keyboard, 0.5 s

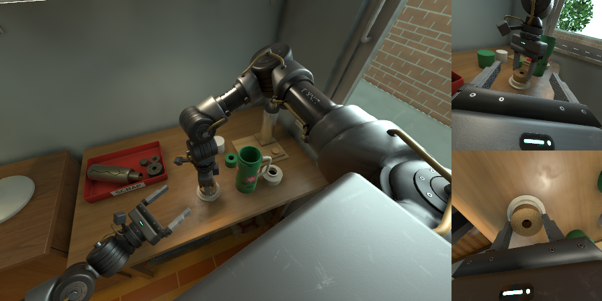R -69 601 348, 0 100 0, -13 0 99, 61. L -157 530 249, 68 0 73, 73 0 -68, 102. Base. Camera 659, 0 76 65, 100 0 0

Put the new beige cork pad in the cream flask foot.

R> d1 f14 s1 x8
